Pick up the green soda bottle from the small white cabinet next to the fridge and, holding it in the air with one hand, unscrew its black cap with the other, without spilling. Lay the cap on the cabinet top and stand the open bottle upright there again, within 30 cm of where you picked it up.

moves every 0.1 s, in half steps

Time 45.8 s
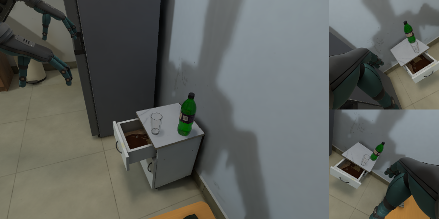C537 R417574376500600501592500539096t515488623i521606624m504606625r487607622e344553295 L393571463500600500408500461096t515512623i521394624m504394625r487393622e298575472

hold
B504500496
B514500485
B527500469
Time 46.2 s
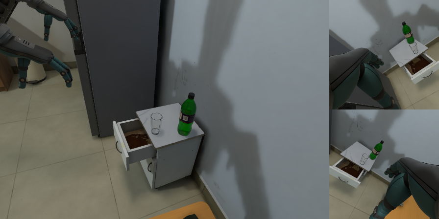C537 R419574373500600501593500536096t515488623i521606624m504606625r487607622e344553295 L397571461500600500407500464096t515512623i521394624m504394625r487393622e301575473

B540501455
B551502443
B559504435
B562508431
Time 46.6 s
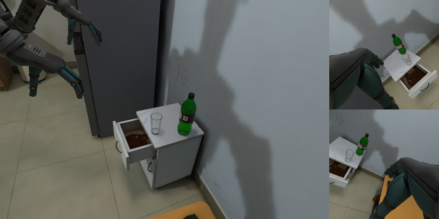C537 R433574361500600501598500519096t515488623i521606624m504606625r487607622e345553297 L426571452500600500402500480096t515512623i521394624m504394625r487393622e331575478

B562512430
B558513433
B552514440
B542514451
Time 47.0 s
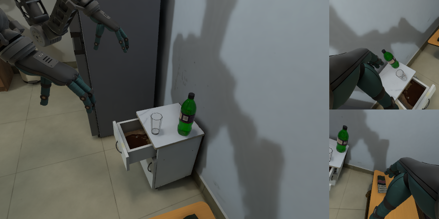C537 R444574350500600501600500501096t515488623i521606624m504606625r487607622e345553303 L455571440500600500400500499096t515512623i521394624m504394625r487393622e367575484

B530512464
B516507479
hold
hold
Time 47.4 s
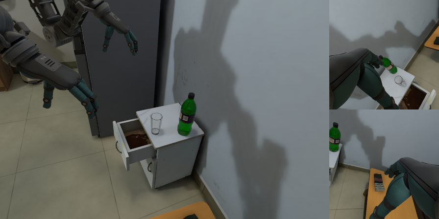C537 R446574347500600501600500495096t515488623i521606624m504606625r487607622e345553306 L461571436500600500400500505096t515512623i521394624m504394625r487393622e380575485

hold
hold
hold
hold
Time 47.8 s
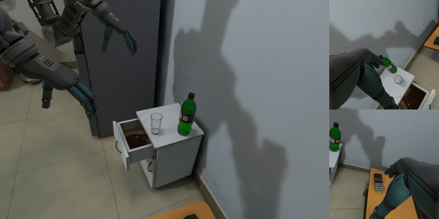C537 R445574347500600501600500495096t515488623i521606624m504606625r487607622e345553306 L461571437500600500400500505096t515512623i521394624m504394625r487393622e379575485

hold
hold
hold
hold
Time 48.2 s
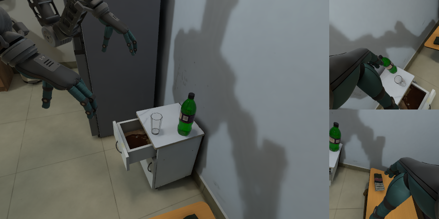C537 R445574347500600501600500495096t515488623i521606624m504606625r487607622e345553306 L461571437500600500400500505096t515512623i521394624m504394625r487393622e379575485

Ri501500500m501500500r500484501
Ri502500500r500456492
Ri502500500m502500500r502439465
Rr503454448
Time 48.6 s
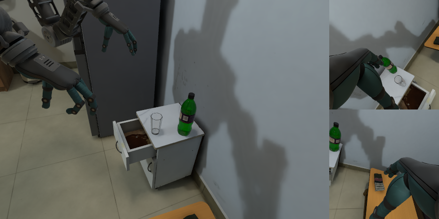C537 R445574347500600501600500495096t515488623i523605624m506606625r489549599e345553306 L461571437500600500400500505096t515512623i521394624m504394625r487393622e379575485

hold
Rr501497481
Rr500499494
Rt500503501i500496501m500496500r500501496 L502500500
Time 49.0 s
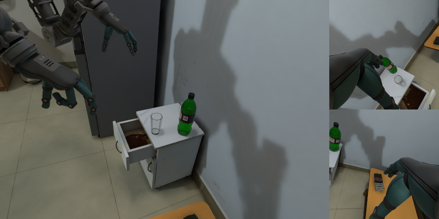C537 R445574347500600501600500495096t515488623i523605624m506606625r490539569e345553306 L461571437500600500400500505096t515512623i521394624m504394625r487393622e379575485

R505488505t500512501i500485501m500488500r500501497 L515498507492496498500e507498514
R510474512m500488500 L534496515483492494500e514496529
R515460517t500512500i501489500m500488500 L554496523475488493500e521494545
R518454520t500511500i501489500m500488500 L563496529471486492500e524490554
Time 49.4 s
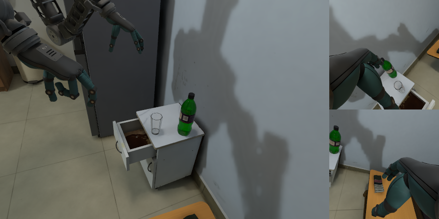C537 R447568350500600501600500495073t515502624i524589626m506591625r490540566e350553306 L469570440504599486400504498096t515512623i521394624m504394625r487393622e382574490

R520448522t500513500i500488500m500488500 L565496530469484492500e523488558
R522446525t500513500i500489500m500488500 L566494528467484491500e521486557
R521444527t500510500i500495500m500495500 L568496528467484491500e513490537
R522442525t500503500i500497500m500495500 L569494530467484491500e503496515
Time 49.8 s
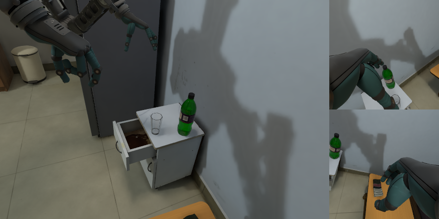C537 R452556355500600501600500496046t515516624i524577626m506579625r490540566e363553306 L484569445513593464402508485096t515512623i521394624m504394625r487393622e386572501

R522442523t500502500m500497500 L566496528467484491500e502498511
R522442525t500504499i500496499m500496499r500500499 L566498526467484489500e505496517
R521444527t500501500i500499500m500499500r500499500 L568498528467484489500e506496511
R521442527500502500500e571466500 L568496528467484491500
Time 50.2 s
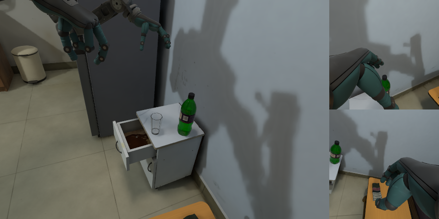C537 R456544361500600501600500496042t515518624i524575625m506576625r490540566e379551310 L498568451524580446405509471096t515512623i521394624m504394625r487393622e388571504

R522442525e568444485 L566496528467484491500e508498491
R522442521e563436482 L567498524467484491500e514492509
R522444523r500501500e558436487 L566498526467484489500e517490507
R523444525e555434491 L565498530467484489500e518494493
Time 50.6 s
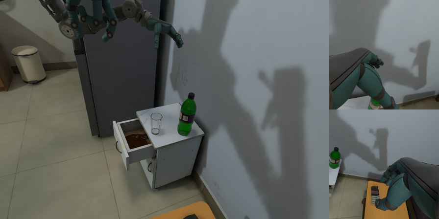C537 R461532366500600500600500495043t515517624i524575626m506576625r490540566e392539307 L513566456536563431409507459096t515512623i521394624m504394625r487393622e391570504

R522444523e551438498 L566498526467484491500e521490496
R520446520e546446503 L567498524467484491500e526486501
R518454522e538452504 L566496526471486492500e531486496
R514460519e530454502 L564498527477488493500e535484487
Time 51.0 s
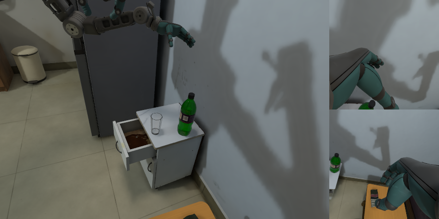C537 R465521371500600500600500496043t515517624i524575626m506576625r490541566e402527307 L528565461547544423414501448096t515512623i521394624m504394625r487393622e396567503

R511466515e524462503 L559496520487492495500e539480490
R510472510e518470504 L554496517
R507484507e511486504 L534496513
Re504494501 L513498507
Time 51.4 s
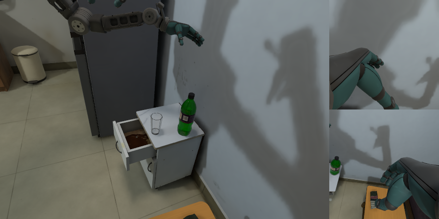C537 R467516373500600500600500496043t515517624i524575626m506576625r490541566e406520308 L537564464549541423416500446096t515512623i521394624m504394625r487393622e404562503

hold
hold
hold
hold
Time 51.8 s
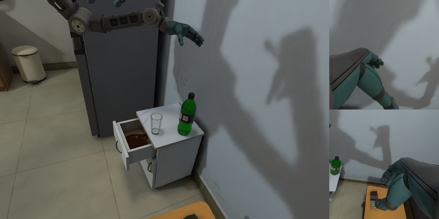C537 R467516373500600500600500496043t515517624i524575626m506576625r490541566e406520308 L537564464549541423416501446096t515512623i521394624m504394625r487393622e404562502

R500502500 L500502500
R500506500 L500506500
R500512500e500512500 L500514500e500514500
R500520500e502522500 L500522500e500524500
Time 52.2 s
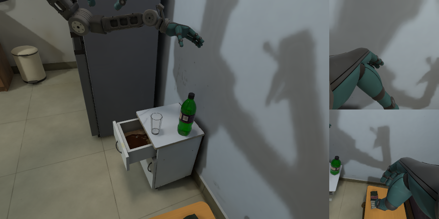C537 R467518373500600500600500496043t515517624i524575626m506576625r490541566e406521307 L537566464549541423416500446096t515512623i521394624m504394625r487393622e404563502

R500530500e502530500 L498530500e500532500
R500534500e502536500 L500532500e500536500
R500542500e500542500 L500542500e500542500
R500550500e498546500 L500548500e500544500
